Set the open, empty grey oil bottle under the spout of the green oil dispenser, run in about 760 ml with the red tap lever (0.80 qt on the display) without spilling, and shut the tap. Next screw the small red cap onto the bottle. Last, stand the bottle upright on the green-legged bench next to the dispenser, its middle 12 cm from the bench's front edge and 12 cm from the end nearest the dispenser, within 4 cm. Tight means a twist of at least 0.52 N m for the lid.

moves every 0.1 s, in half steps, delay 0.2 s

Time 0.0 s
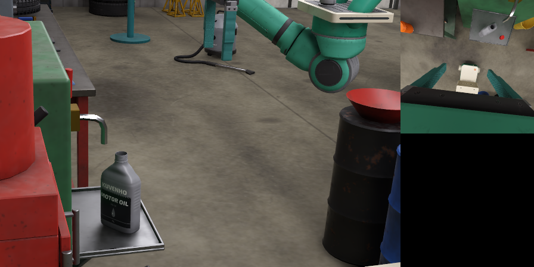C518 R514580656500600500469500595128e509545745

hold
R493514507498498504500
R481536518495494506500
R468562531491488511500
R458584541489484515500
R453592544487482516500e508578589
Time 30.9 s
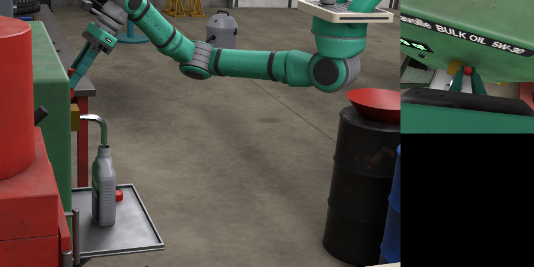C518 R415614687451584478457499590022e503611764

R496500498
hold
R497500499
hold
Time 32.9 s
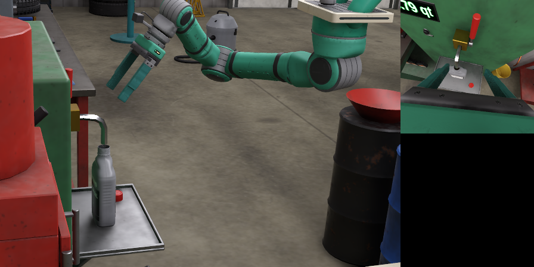C518 R448624699444580477462499592109e521618788

R531596474497506507507e534586494
R526600470497504507500e535588488
R521600471497504507504e541588486
R515604475497504507500e546584486
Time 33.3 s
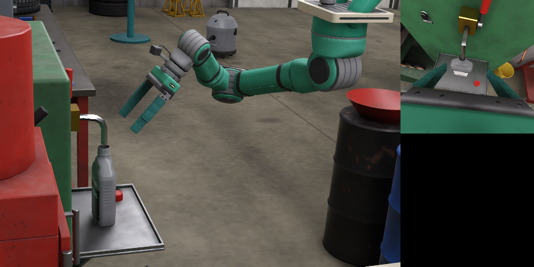C518 R456645695438575478466500594124e529637789

R506602481498504504500e549576486
R500588490e543560488
R495570496500500500500e534542494
R494550499e524526496
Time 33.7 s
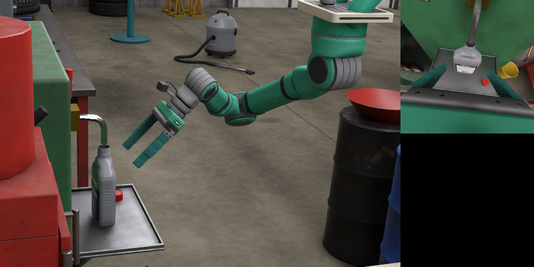C518 R458668690434572478468500595128e539656786

R496532498e515516497
R497518499
R498508501
R500502500
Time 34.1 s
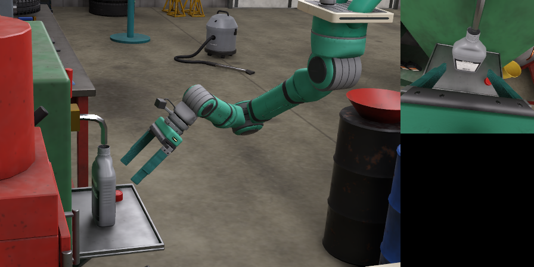C518 R457678689434572478468500595128e545663785

hold
hold
R500500500
R497504499
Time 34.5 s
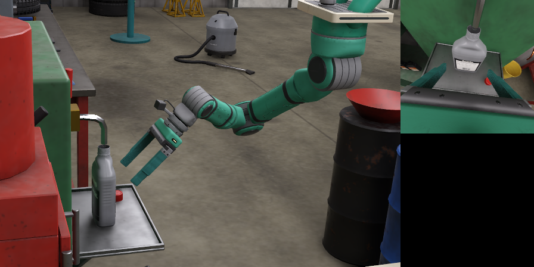C518 R457678689434572478468500595128e546663785

R484518494
R469536490
R453556484e493520476
R443568481500502500500e490524468
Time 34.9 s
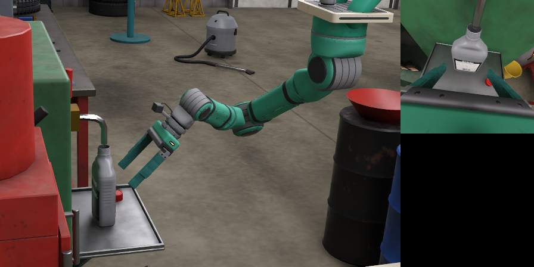C518 R455681688434572478468500595128e545664784

R445566480e487522467
R450558483
R460546488
R473532492
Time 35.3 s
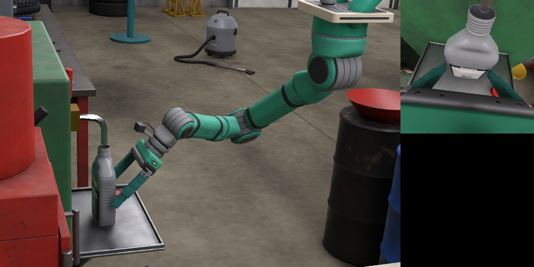C518 R443695684435573478469500595128e543668778

R486516497
R494504499
hold
R502498499500500500460
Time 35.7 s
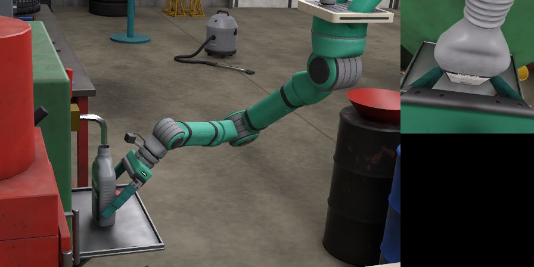C518 R438701683434572479469500595128e541669775

R502498499500500500460
R500500500500500500460
R500500500500500500490
R500500500500500500490
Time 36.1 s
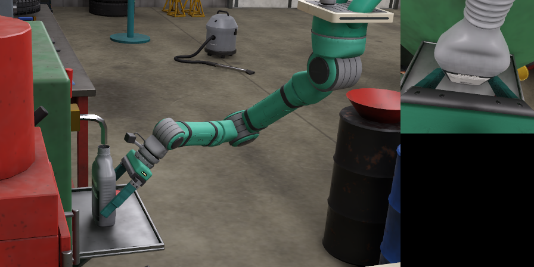C518 R438701683434572479469500595116e541669775

R500500500500500500490
hold
hold
hold
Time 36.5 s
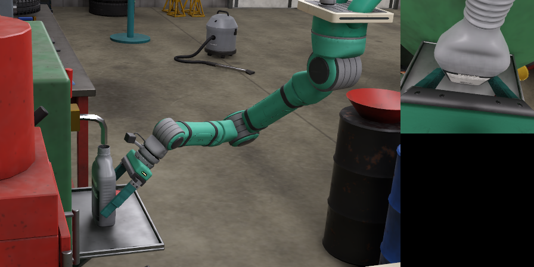C518 R438701683434572479469500595116e541669775

hold
R513500494
R530500487
R547500480e521522495
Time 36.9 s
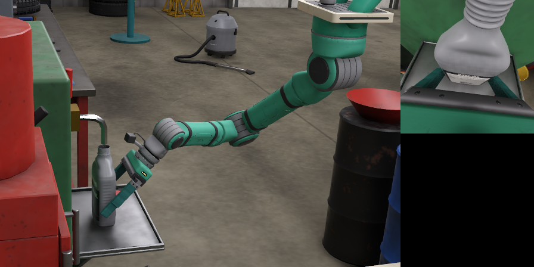C518 R438701683434572479469500595116e541669775

R557500478
R559500477
R556500479500500500500
R550500485
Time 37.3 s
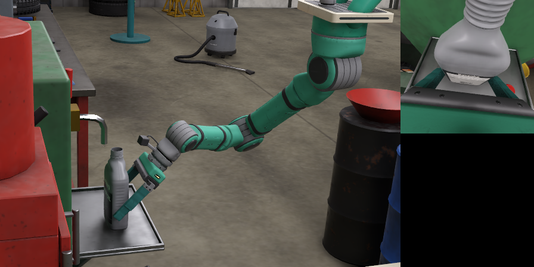C518 R449701679434572479469500595116e545673774

R542500491
R537500497e505492514
R530500501e490470528
R524500503e481460532
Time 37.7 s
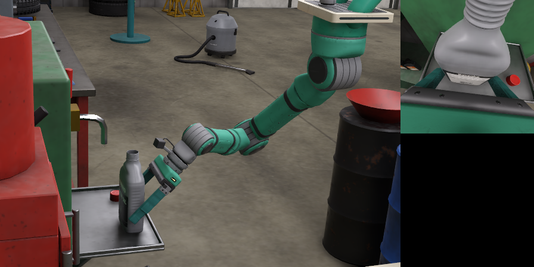C518 R460701676434572479470500595116e549675775

R517500503e482462527
R510500500e489478515
R503500501500500500512e496492505
hold
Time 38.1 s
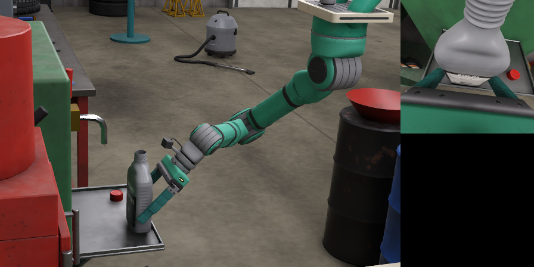C518 R464701677434572479469500595116e546669780

hold
hold
hold
R500500500
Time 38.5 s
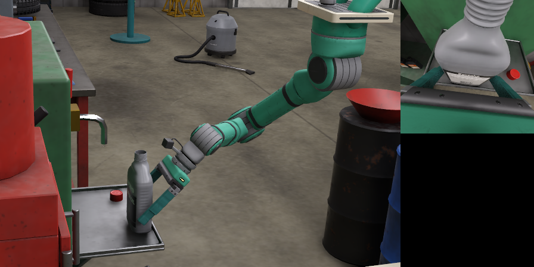C518 R464701677434572479469500595128e546668780

hold
hold
R516484506
R537468511
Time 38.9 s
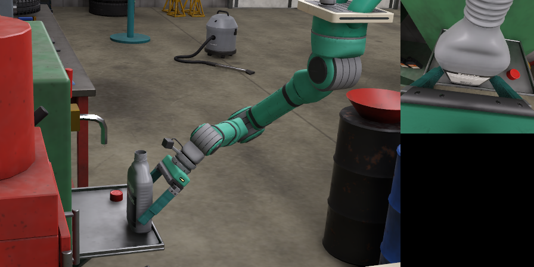C518 R464701677434572479469500595128e546668780

R552454516
R557446524501500497494e514486524
R546452539504500492500e512478528
R527464554505500487484e505464535
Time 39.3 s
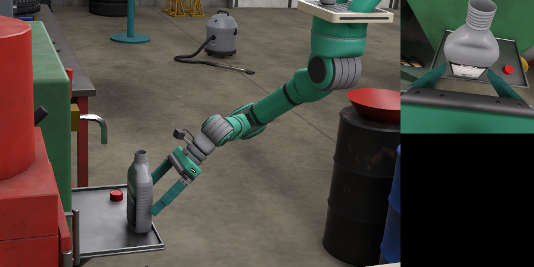C518 R473693679434572479469500595128e547666784

R504480573508500476500e498446543
R483492589510500469487e492434544
R468498595512500465500e485430539
R461504592511502463489e475432527
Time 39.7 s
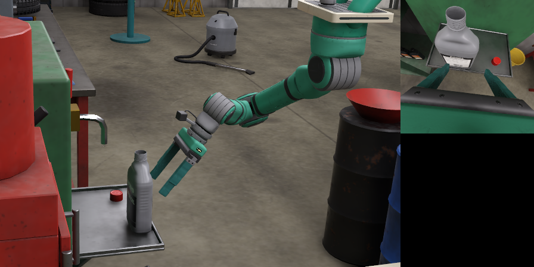C518 R476687696447583483469500595097e549654794

R451510577511502463500e460438508
R441516559511500463492e442446489
R428524540511500463500e423452468
R420530525511500466496e412458449
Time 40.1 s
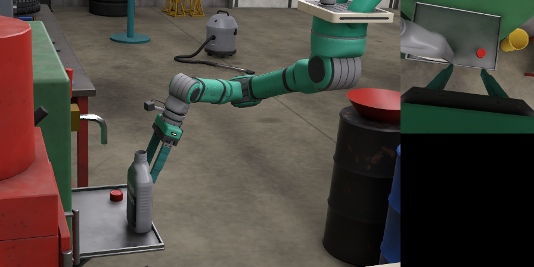C518 R468688712469595490470500595078e544643798

R429530512511500473500e420468443
R441524509510500479500e435476447
R458518507507502486500
R475510505504502492500
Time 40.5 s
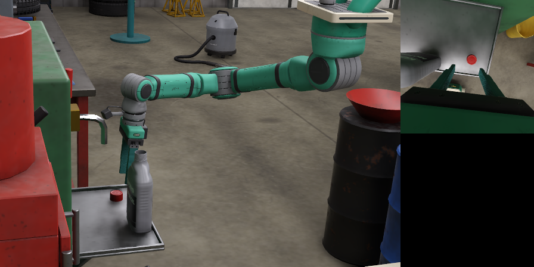C518 R450695717496600498469501595074e523633785

R486506500502500496500
R492504498502500499497
R496502498500500500497
hold
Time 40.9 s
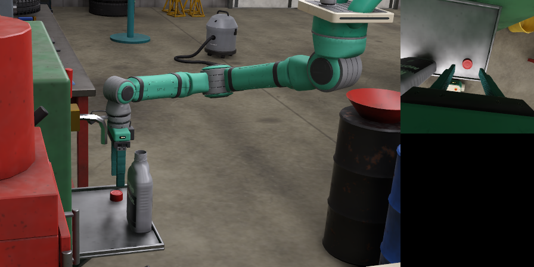C518 R446697718500600500470500595073e519632781

hold
hold
hold
hold
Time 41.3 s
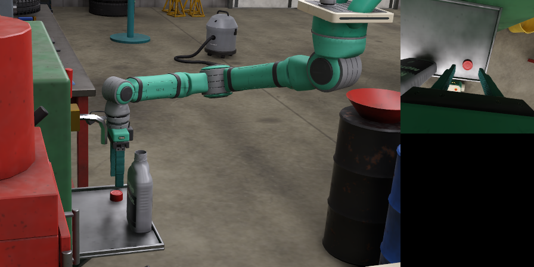C518 R446697717500600500470501595071e519632781

hold
R502500503
hold
hold
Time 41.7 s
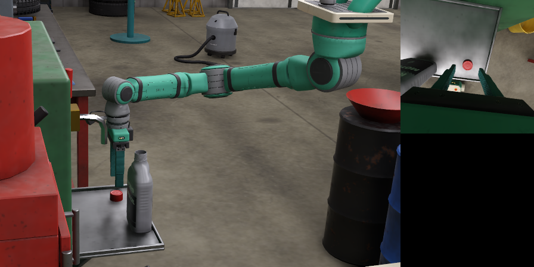C518 R446697717500600500470500595071e519632781

R500500500
hold
R500504500
R500534500
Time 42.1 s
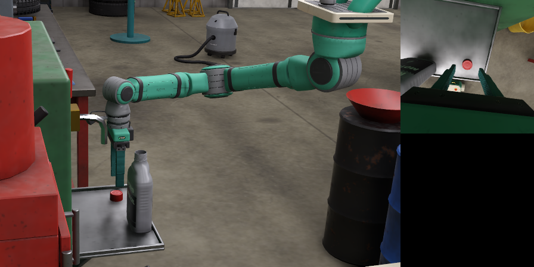C518 R446697718500600500470500596071e519632781

R500564500
R500564500
R501550502
R500528500501500502500
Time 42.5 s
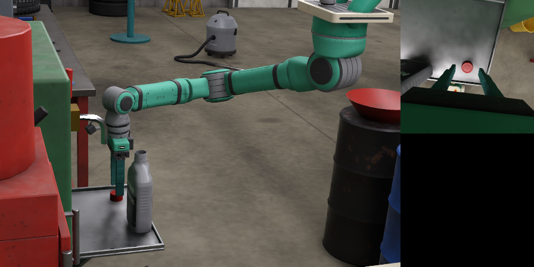C518 R446706718501600500470501596071e520635780

hold
hold
R500500500500500500460
R500500500500500500460
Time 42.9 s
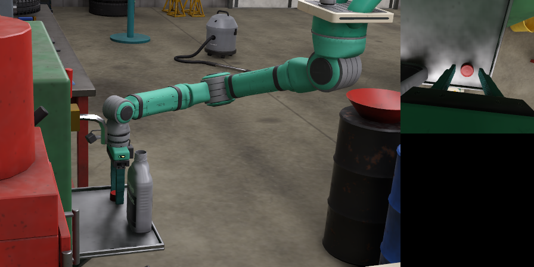C518 R446711718500600500470500595071e521638780

R500500500500500500460
R500498500500500500490
R500498500500500500490e502506499
R500500500500500500490
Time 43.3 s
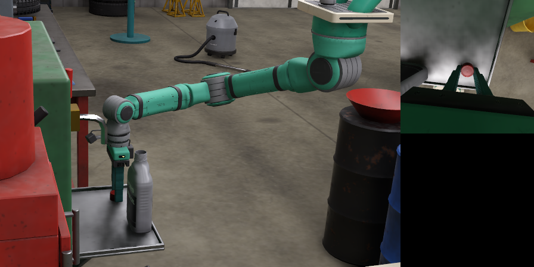C518 R446711718500600500470500595039e521638780

hold
R500500500
hold
hold
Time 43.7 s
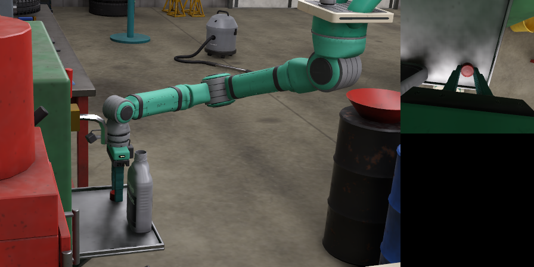C518 R446711718500600500470500595039e521639780

hold
hold
hold
R499500498
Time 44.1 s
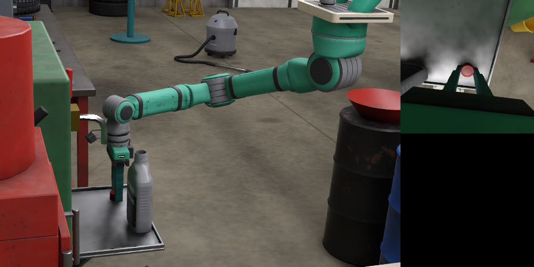C518 R446711718500600500470500595039e521639780

hold
R499500498
hold
hold
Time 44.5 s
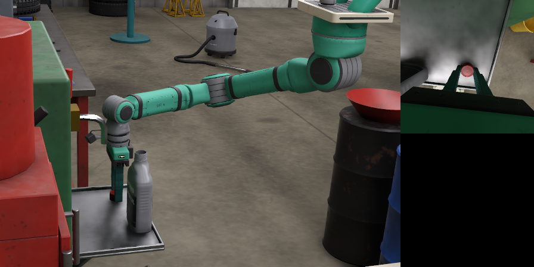C518 R446711718500600500470500595039e521639779

R500484500
R502462499500498500500
R509432499500492500500
R517406496500488500500e494456516
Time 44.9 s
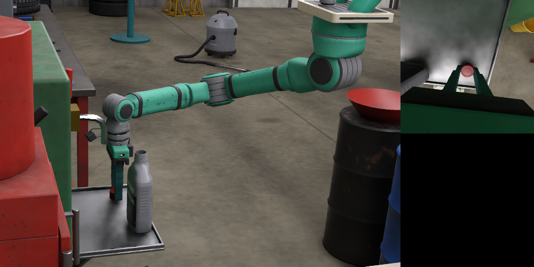C518 R446709717500600500470500595039e521638779

R521392495499486498500e492446517
R522392493501484497500e489416520
R521392488501482497500e487410516
R522394483499482498500e488408511
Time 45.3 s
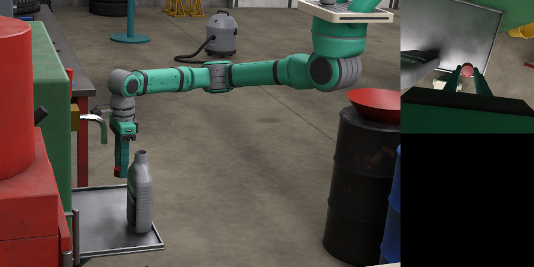C518 R450688717499600500461500592039e520628783

R525396473499480498500e488404503
R525398466499478498500
R523408455499478498500
R520420445499478498500e479420473
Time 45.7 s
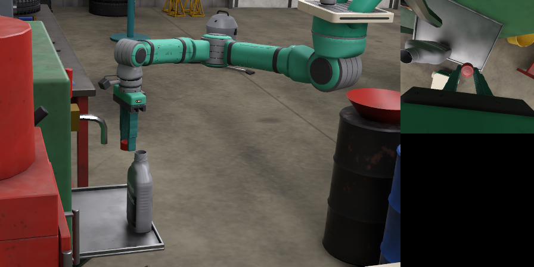C518 R455664711499600500448500585039e517607786

R515440429502480499500e472424459
R510462416500484500500e463458445
R506486402499486498500
R503498394499490498500
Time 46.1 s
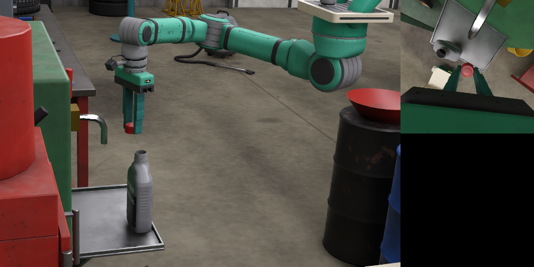C518 R459648695500600501434500575039e510590776

R501504405500492500500
R501504427499494503500
R499502450498496501500
R499502467
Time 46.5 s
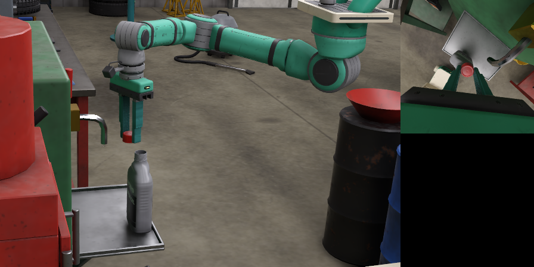C518 R460648677501600501429500571039e502589764

R500502483
R502500492498498501500
hold
R500500500500500500500
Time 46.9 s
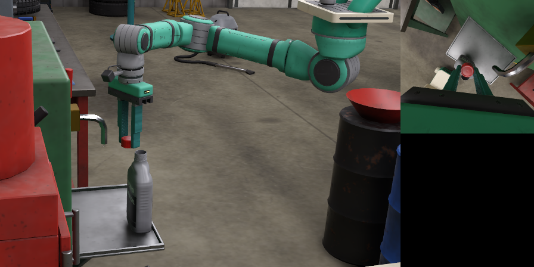C518 R460649670500600500428500569039e499589758

hold
hold
R520510523
R541520542
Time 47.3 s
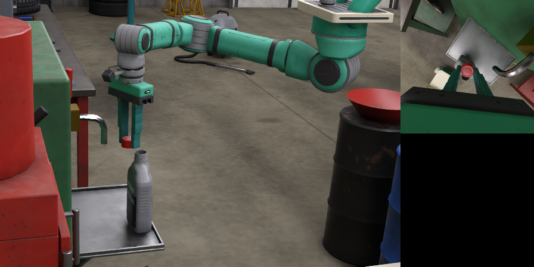C518 R460649670500600500428500569039e499589758

R537526540
R525530526
R512532511
R504528502
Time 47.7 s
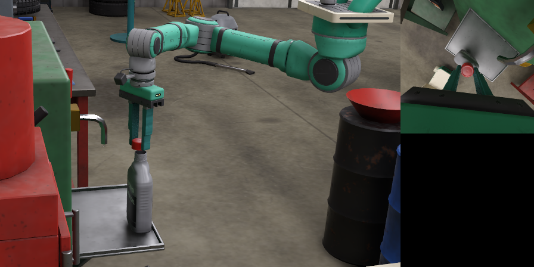C518 R467653677500600500428500570039e503591766

R498526497
R499534496502504499500
R502534499503522498500
R501520497502546499500
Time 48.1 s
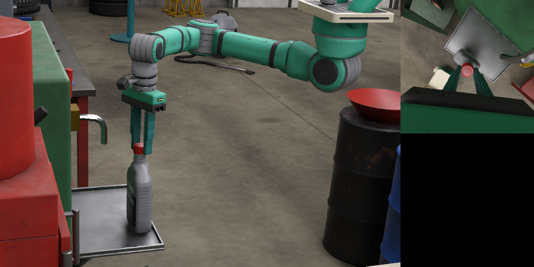C518 R467656678499600499428500570040e504594768

R501514497500574500500e500510500
R502512499500596500500
R502512499499604498500
R501512497498604501500
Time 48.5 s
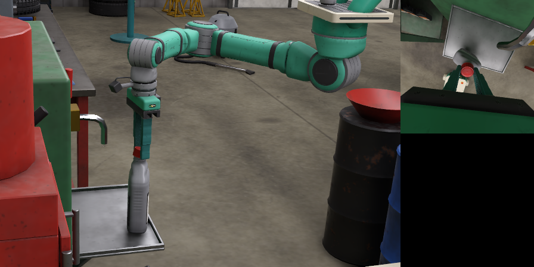C518 R468659678500600501473499596039e503594767

R499514498498604501500
R499514498498606501500
R499514498500606500500e500506500
R499514498501606502500e499506498
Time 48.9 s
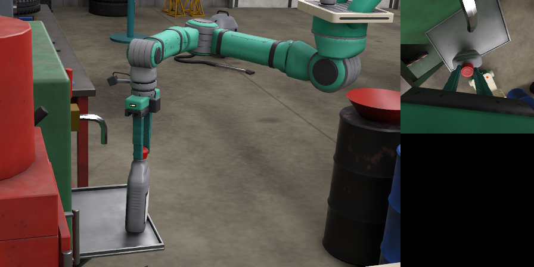C518 R468659677501600500541500591039e504593767

R497514499501606502500
R496514501501606502500
R497514502501606502500
R498514504503606501500
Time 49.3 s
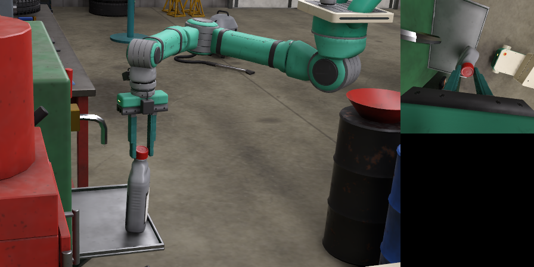C518 R467659677501600499597500525039e504592767

R498516504502606499500
R498516504503606498500
R501518504503604498500e497500495
R502522503504604499500e498504497
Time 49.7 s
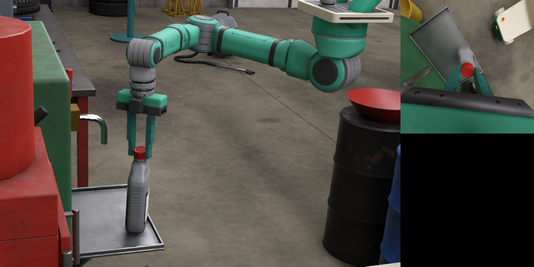C518 R466659677500600498585499448039e504590767

R503524505503606498500
R504522502501606497500
R504524502501604497500
R504528502502602496500
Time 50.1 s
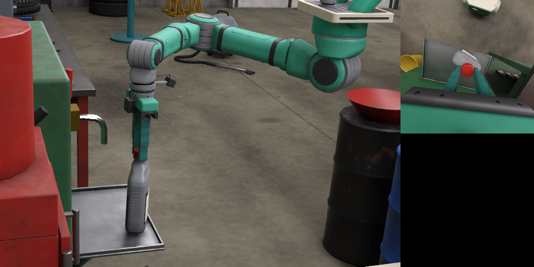C518 R466660677499600499532500405039e504589767

R505528504501594494500
R507528503501586494500
R507526503502580496500e498510497
R507526503502574496500
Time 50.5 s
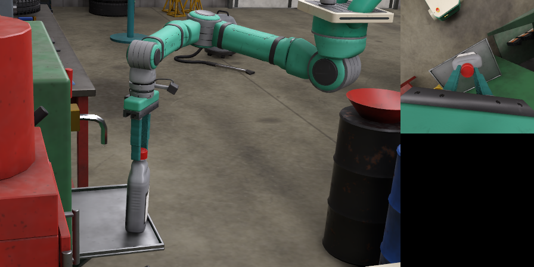C518 R466660678499600499459499409039e505587768

R507524503502566496500
R507522503502554496500
R506522501502532496500
hold
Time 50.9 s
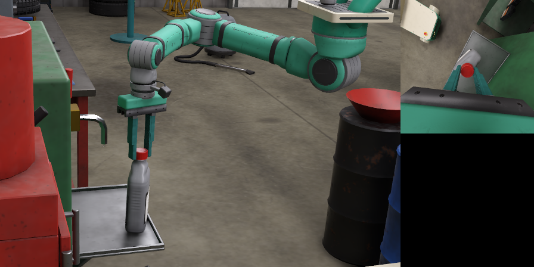C518 R466660678498600498416498446038e505585768

R506522501504502495500
hold
hold
R506524501502502496500
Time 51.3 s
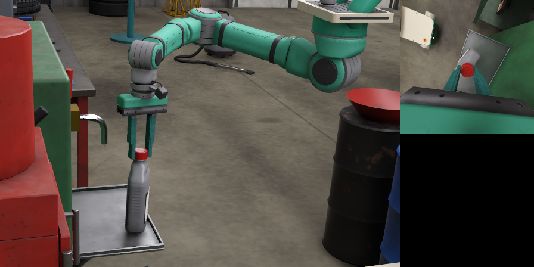C518 R466660678498600499414498450038e505585768

R507524503502508496500
R507524503504528495500
R507524503503544493500
R507524503503532493500
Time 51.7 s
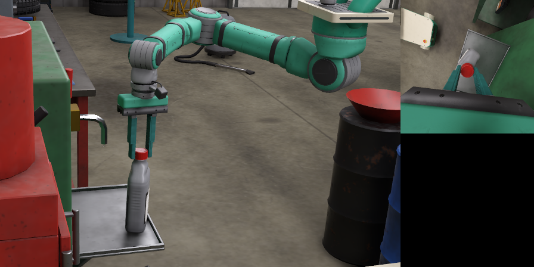C518 R466660678498600499411497455038e505585768

hold
R506524501504502495500
hold
hold
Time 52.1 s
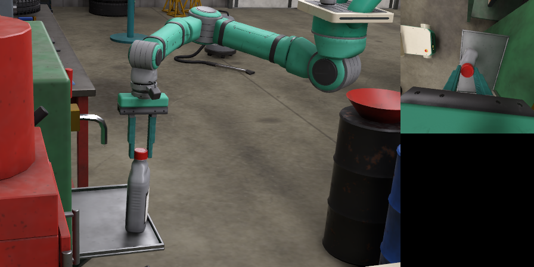C518 R467660678498600499404498472038e505584768

R506520501502502496500
R506518501502506496500
R506516501504514495500
R506516501503522493500
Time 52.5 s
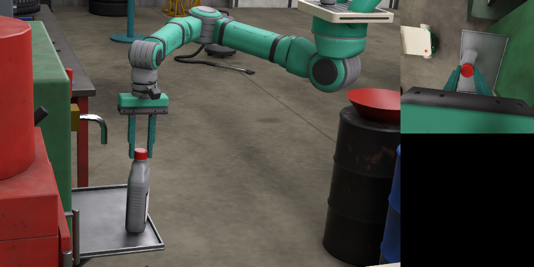C518 R467660678498600499404498473038e505584768

R506516501501516494500
hold
R506516501
hold
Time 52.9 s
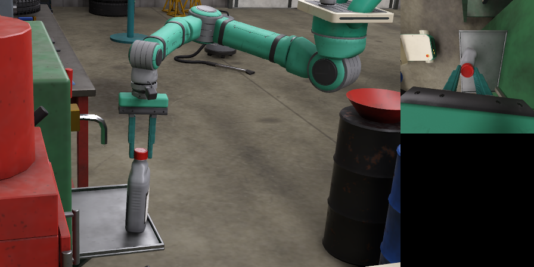C518 R467660678498600499401498484038e505583768

hold
R506510501
R506502501
R506498501
